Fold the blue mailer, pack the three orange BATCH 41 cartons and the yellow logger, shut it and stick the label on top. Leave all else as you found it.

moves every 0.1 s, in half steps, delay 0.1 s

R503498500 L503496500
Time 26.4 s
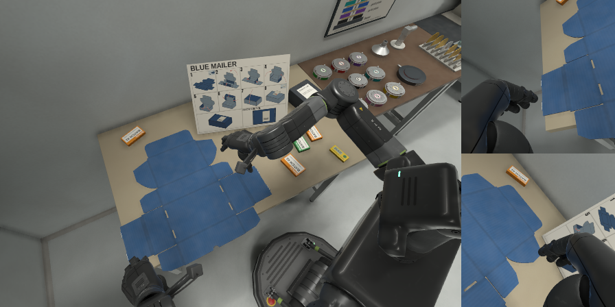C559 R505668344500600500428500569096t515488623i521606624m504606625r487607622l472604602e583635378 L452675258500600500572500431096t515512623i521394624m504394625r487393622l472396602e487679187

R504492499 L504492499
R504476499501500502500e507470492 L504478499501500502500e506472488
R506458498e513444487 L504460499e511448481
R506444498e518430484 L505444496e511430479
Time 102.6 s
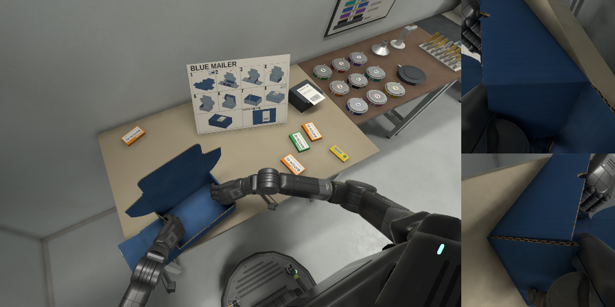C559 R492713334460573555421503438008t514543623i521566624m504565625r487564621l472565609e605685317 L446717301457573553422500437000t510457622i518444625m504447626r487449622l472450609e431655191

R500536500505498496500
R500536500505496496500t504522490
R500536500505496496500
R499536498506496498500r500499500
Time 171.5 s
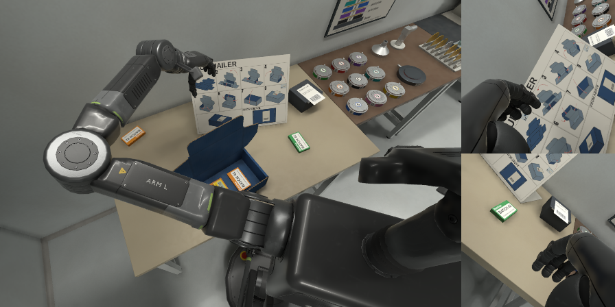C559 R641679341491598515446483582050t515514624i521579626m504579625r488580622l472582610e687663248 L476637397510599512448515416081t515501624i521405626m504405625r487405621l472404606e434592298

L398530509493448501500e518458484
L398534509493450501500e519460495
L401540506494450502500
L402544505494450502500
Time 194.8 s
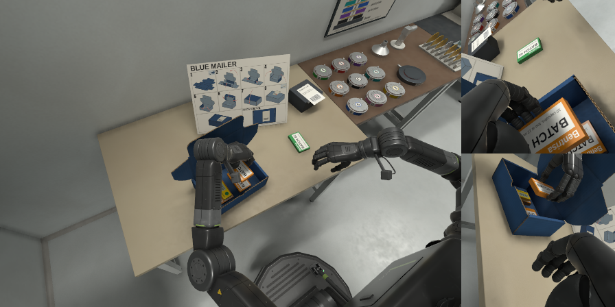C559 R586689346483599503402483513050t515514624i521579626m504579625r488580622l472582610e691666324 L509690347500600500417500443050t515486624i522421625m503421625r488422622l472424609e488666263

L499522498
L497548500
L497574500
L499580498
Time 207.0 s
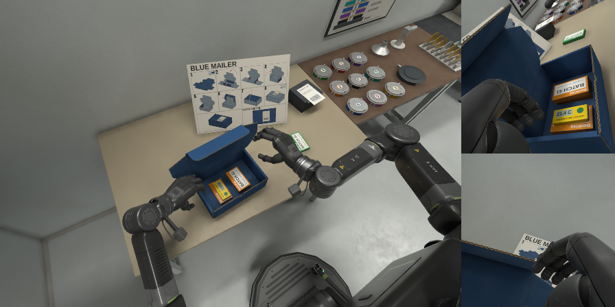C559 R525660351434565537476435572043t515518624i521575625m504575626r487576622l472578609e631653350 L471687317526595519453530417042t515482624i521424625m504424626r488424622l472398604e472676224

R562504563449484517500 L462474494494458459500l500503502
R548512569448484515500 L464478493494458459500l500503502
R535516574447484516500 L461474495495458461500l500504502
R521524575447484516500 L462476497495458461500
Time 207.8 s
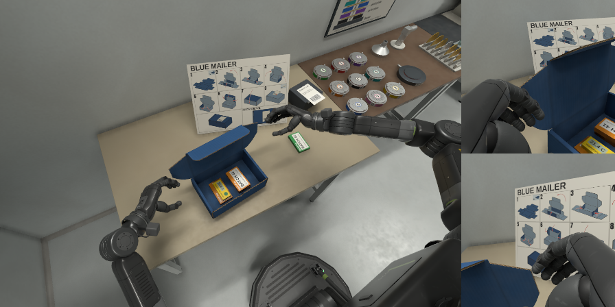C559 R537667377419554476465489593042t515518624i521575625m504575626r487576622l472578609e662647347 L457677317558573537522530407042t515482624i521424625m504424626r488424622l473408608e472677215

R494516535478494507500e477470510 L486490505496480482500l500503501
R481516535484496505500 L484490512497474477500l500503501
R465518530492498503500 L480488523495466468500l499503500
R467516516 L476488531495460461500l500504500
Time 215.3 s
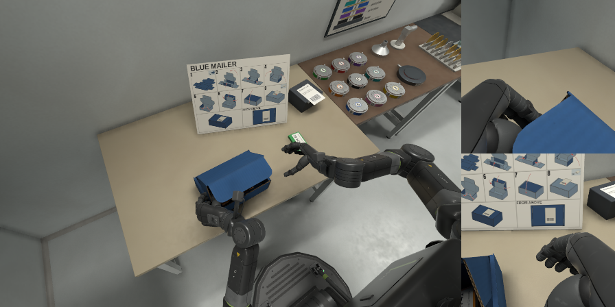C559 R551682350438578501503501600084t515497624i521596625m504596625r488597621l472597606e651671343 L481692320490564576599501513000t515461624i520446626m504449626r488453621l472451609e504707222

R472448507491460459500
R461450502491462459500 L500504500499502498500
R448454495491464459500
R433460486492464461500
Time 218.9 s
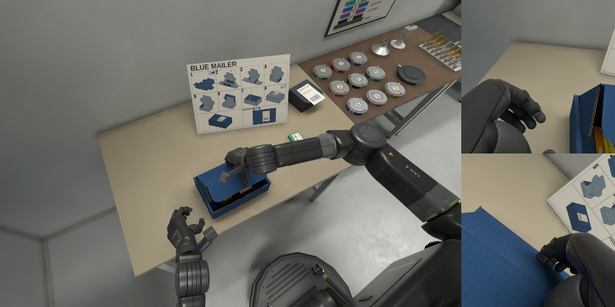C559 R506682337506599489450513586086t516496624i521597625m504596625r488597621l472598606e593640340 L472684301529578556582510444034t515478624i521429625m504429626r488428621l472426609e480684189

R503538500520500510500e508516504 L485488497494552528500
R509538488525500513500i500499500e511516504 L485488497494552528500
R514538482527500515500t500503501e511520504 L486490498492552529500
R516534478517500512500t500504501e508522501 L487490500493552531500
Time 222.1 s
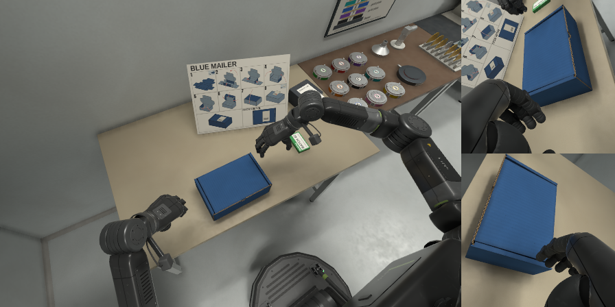C559 R541683360514599502403514482084t515497624i521596625m504596626r488596621l473594607e633644352 L458679297489599509436500423034t515478624i521429625m504429626r488428621l472426609e465664210

R550494542505520514500t500511500i500489500m500489500r500488500l500488502
R575494563509530521500t500511500i500488500m500488500r500487500l499487501
R584494572510534523500t500511500i500488500m500488500r500487500l499492499
R587494576510536525500t500510500i500488500m500488500r500488500l499491499e605506479
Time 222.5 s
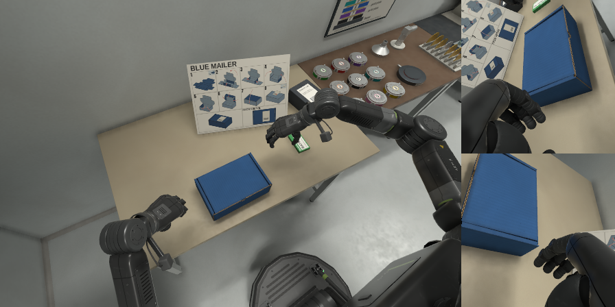C559 R551682370504600505400504498062t515508625i521584625m504585626r488583621l473580609e645646351 L458679297489599509436500423034t515478624i521429625m504429626r488428621l472426609e465664210

R586494578510536525500t500510500i500488500m500488500r500488500l500495500e599502474
R586494578511536524500t500510500i500493500m500489500r500495500l500494500
R585496576510534523500t500510500i500495500m500494500r500496500
R587498576508536524500t500501500m500499500r500497500l500497500
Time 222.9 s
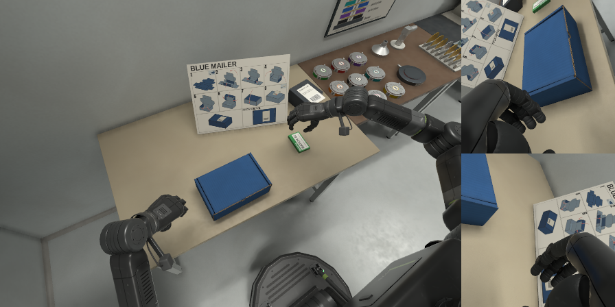C559 R568681387489598514404486523036t515520625i521572625m504571626r488571621l472573609e666647346 L458679297489599509436500423034t515478624i521429625m504429626r488428621l472426609e465664210

R586500575510536525500t501506499i500493499m500497499
R586504575511536524500t500501500i500499500m500499500r500499500
R583504574511534524500t500507498i500498499m500497499
R585506576511536524500t499500500i500502500m501500500
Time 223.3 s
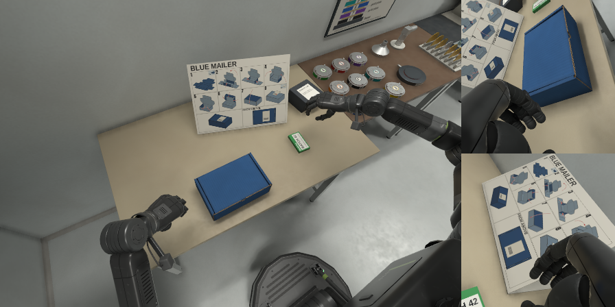C559 R586682403476594525417467545028t515525624i521567625m504568625r488569621l473571609e680648338 L458679297489599509436500423034t515478624i521429625m504429626r488428621l472426609e465664211

R582508576511536524500m500501500e534494476
R583510574511536524500t500498501m500501500
R579506573510534523500
R571506562508530519500
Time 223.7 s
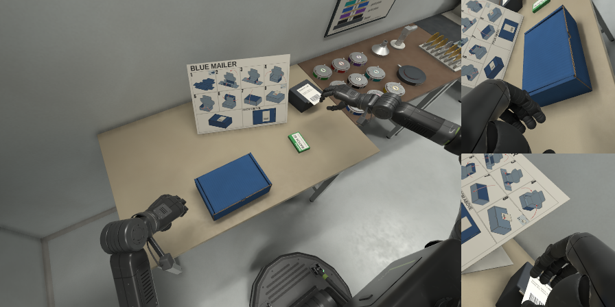C559 R600683418469588537435452559028t515525624i521568625m504569625r488569621l473571609e688647333 L458679297489599509436500423034t515478624i521429625m504429626r488428621l472426609e465664211

R552504548507522515500
R530502525505514509500
hold
hold
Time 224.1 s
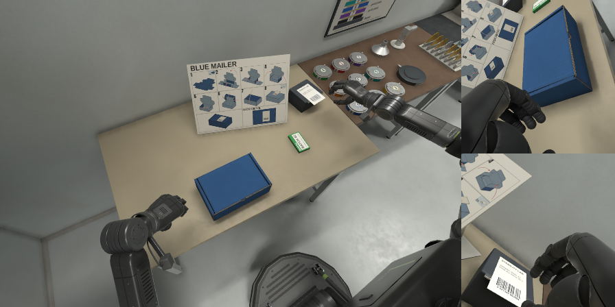C559 R612685429466582546452443566028t515525624i521568625m504568625r488569621l473571609e690650331 L458679297489599509436500423034t515478624i521429625m504429626r488428621l472426609e465664211

R499496498
hold
hold
R497512502511500507500
R492528503522500516500
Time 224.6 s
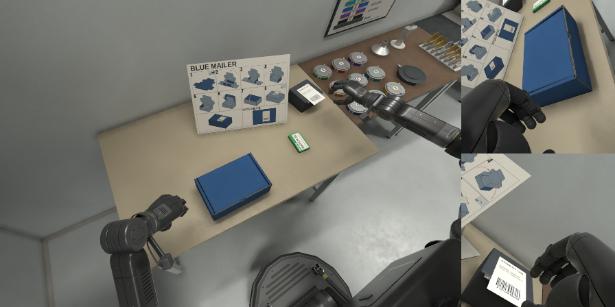C559 R611685429466582546452443566028t515525624i521568625m504568625r488569621l473571609e690650331 L458679297489599509436500423034t515478624i521429625m504429626r488428621l472426609e465664211

R494544502528498519500
R501546504529500521500
R501546507530500522500
R497554510535502526500
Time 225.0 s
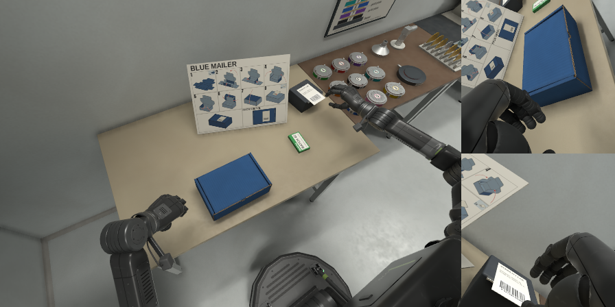C559 R610691430456568559459427555028t515525624i521569625m504569625r488569621l473571609e686668327 L458679297489599509436500423034t515478624i521429625m504429626r488428621l472426609e465664211

R491556517538502526500
R482548522528502519500
R477520528516500511500
R475502530
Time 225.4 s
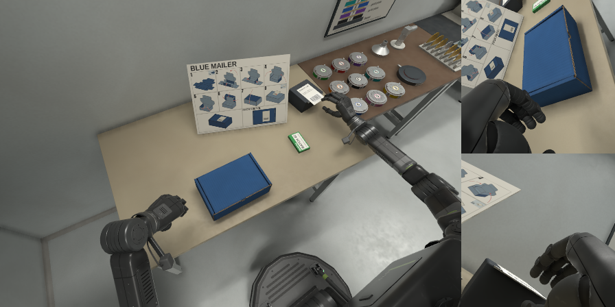C559 R608701434448547571472412538028t515525624i521569625m504569625r488569621l473571609e672688323 L458679297489599509436500423034t515478624i521429625m504429626r488428621l472426609e465664211

R478496527
R486496518
hold
hold
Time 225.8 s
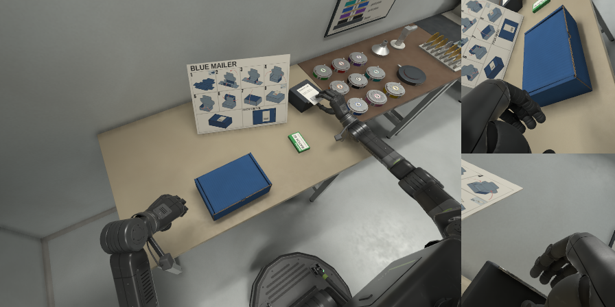C559 R603702440446542573475409534028t515525624i521569625m504569625r488569621l473571609e664687328 L458679297489599509436500423034t515478624i521429625m504429626r488428621l472426609e465664211

hold
Rt500505500i500496500m500496500r500496500l500495500
hold
Rt500505500i500496500m500496500r500496500l500495500
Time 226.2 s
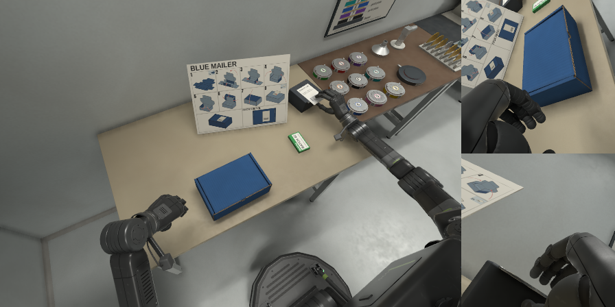C559 R603702440446542573475409534024t515528624i521567625m504566625r488567621l472568609e663687328 L458679297489599509436500423034t515478624i521429625m504429626r488428621l472426609e465664211

Rt500504500i500496500m500496500r500496500l500495500
Rt500504500i500496500m500496500r500496500l500495500
Rt500504500i500496500m500495500r500496500l500495500
Rt500504500i500496500m500495500r500496500l500495500
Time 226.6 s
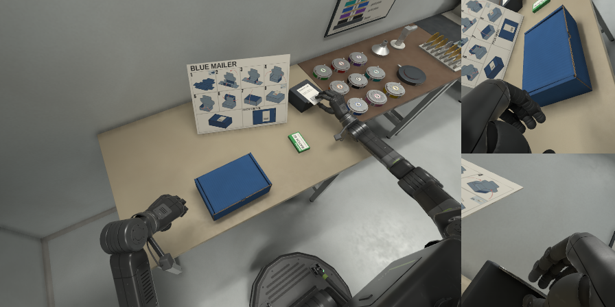C559 R603702440447542573475409534014t515533624i521562625m504561625r488562621l473562609e663687328 L458679297489599509436500423034t515478624i521429625m504429626r488428621l472426609e465664211

Rt500505500i500496500m500495500r500496500l500495500
Rt500505500i500496500m500495500r500496500l500495500
Rt500505500i500496500m500501500r500496500l500495500
Rt500505500i500495500m500501500r500495500
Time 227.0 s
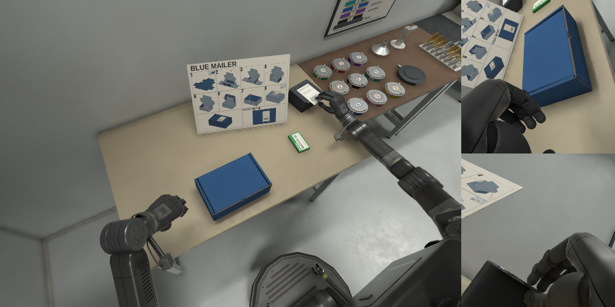C559 R603702440446542573475409534004t515539625i521557625m504557626r488557621l472555609e664687328 L458679297489599509436500423034t515478624i521429625m504429626r488428621l472426609e465664211

Rt500501499i500499499m500498499r500495500
Rt500506497i500497498m500496499r500498500e492506496
Rt501512495i499494497m500495498r500498499
Rt501513495i499493498r500498499e485516491
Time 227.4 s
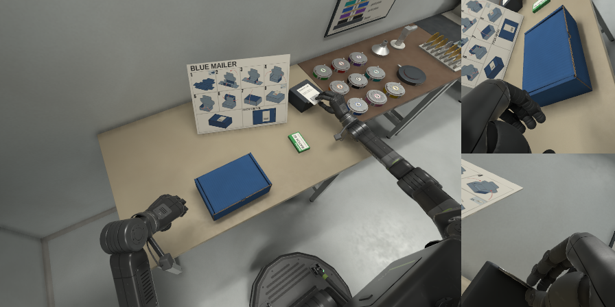C559 R603702440446542573475409534000t515541624i521556625m504556625r487554622l473553609e663687328 L458679297489599509436500423034t515478624i521429625m504429626r488428621l472426609e465664211

Re481520489
Rt501511496
Rm501496498r501497499e484516492
R502488499
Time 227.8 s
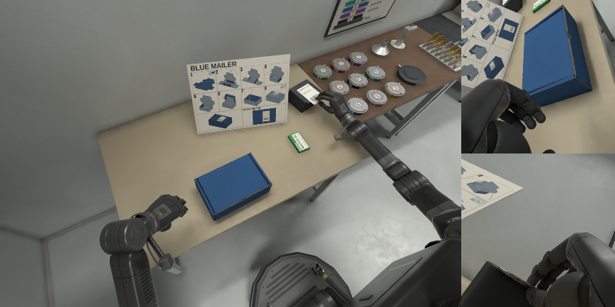C559 R603702440447542573475409534000t515542623i521555625m504556625r487554622l473553609e660690327 L458679297489599509436500423034t515478624i521429625m504429626r488428621l472426609e465664211

R500474497
R503454498
R505442494
R506422488
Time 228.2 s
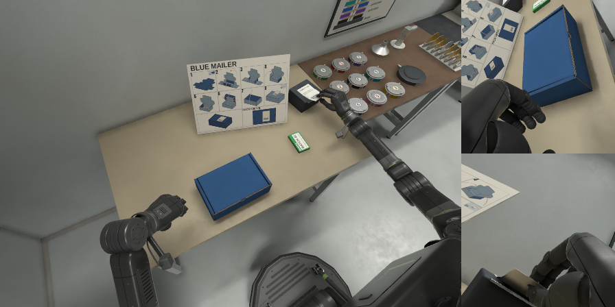C559 R603696440447543573475409534000t515544623i521555625m505555624r488551621l473553609e661691326 L458679298489599509436500423034t515478624i521429625m504429626r488428621l472426609e465664211

R503406485
R489406470
R468422449
R446450431500502500500
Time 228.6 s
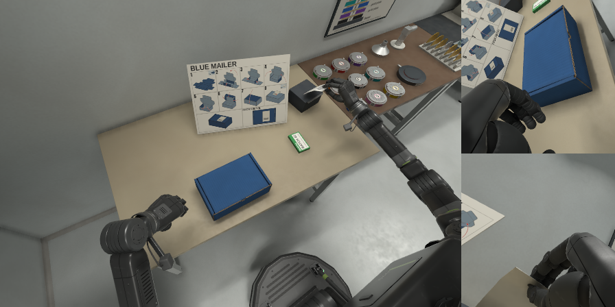C559 R602679436447543573475410534000t515544623i521555625m505555624r488551621l473553609e670686325 L458679297489599509436500423034t515478624i521429625m504429626r488428621l472426609e465664211

R434474422
R427494420501502502500
R427498420501502502500
R426498418
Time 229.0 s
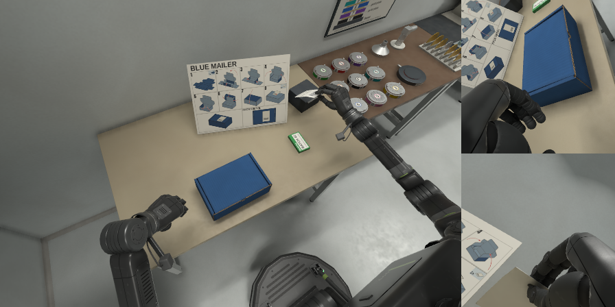C559 R588675420448542574476409535000t515544623i521555625m505555624r488551621l473553609e669693319 L458679297489599509436500423034t515478624i521429625m504429626r488428621l472426609e465664211

R426498418e455544462
R427500420500500500500t501508497i500493497m500496499e451542462
R427500420500502500500e444542460
R427500420e438540457
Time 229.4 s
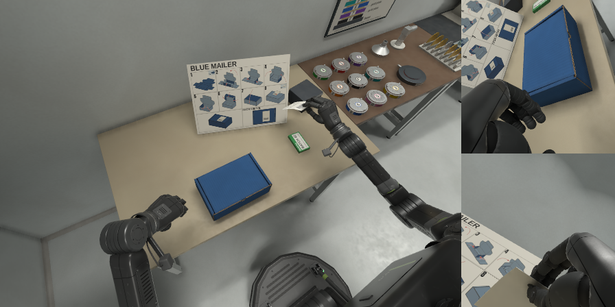C559 R573675403448542575476409535000t515544623i521555625m505555625r488551621l473553609e659703311 L458679297489599509436500423034t515478624i521429625m504429626r488428621l472426609e465663211

R427498420e435536452
R428500417e430534446
R429502418500502500500e433530446
R429500418e442520459
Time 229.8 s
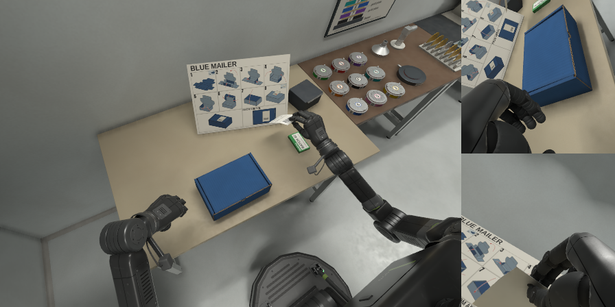C559 R558675386449543575476409535000t515544623i521555625m505555625r488551621l473553609e646711300 L458679297489599509436500423034t515478624i521429625m504429626r488428621l472426609e465663211

R427500420e456510473
R429502421500502500500e465504484
R427502420e468500495
R429500418500502500500e468498505
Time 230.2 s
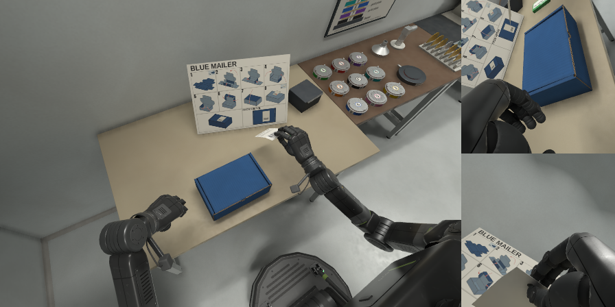C559 R544676372451543576476410535000t515544623i521555625m505555625r488551621l473553609e636714293 L458679297489599509436500423034t515478624i521429625m504429626r488428621l472426609e465663211

R429500418e465494514
R430502420500502500500m500495498e462490522
R429502421e455486527
R429502421e445488510
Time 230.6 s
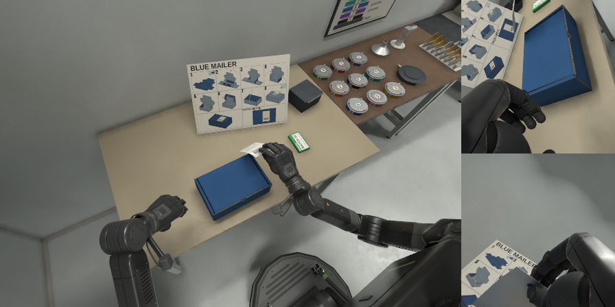C559 R527676353452542577477409536000t515544623i521555625m504555625r488551621l473553609e628713295 L458679297489599509436500423034t515478624i521429625m504429626r488428621l472426609e465664211

R431504422500500500500e437494481
R440502430e441492483
R450500442500502500500e451484505
R471498467t502508498e471484518
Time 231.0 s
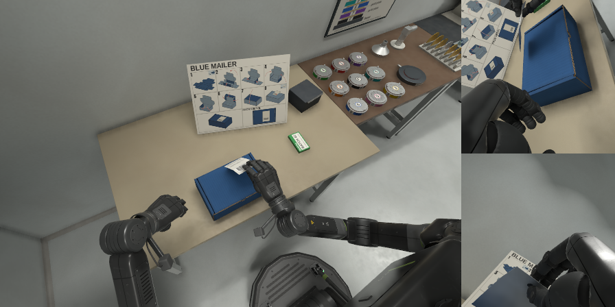C559 R513677338453542577478409536000t515544623i521555625m504554625r488551621l473553609e616711294 L458679297489599509436500423034t515478624i521429625m504429626r488428621l472426609e465664211

hold
R502500499
hold
Rt502509496m500494497l500499500
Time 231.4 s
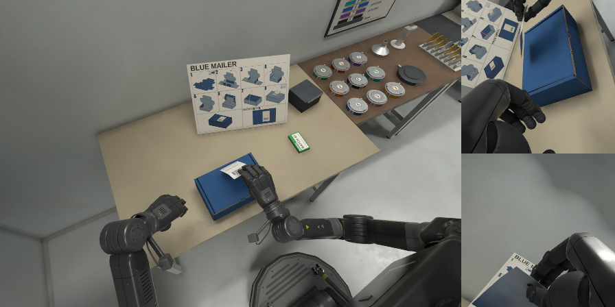C559 R511677335453542578478409536000t515544624i521555625m504554625r488551621l473553609e613709297 L458679297489599509436500423034t515478624i521429625m504429626r488428621l472426609e465663211

R503502500 Lt500503500i500497500m500497500r500497500l501497500
R504514499
R504526499 L508498507500502500500l500498500
R505530496 L522502531496510501500
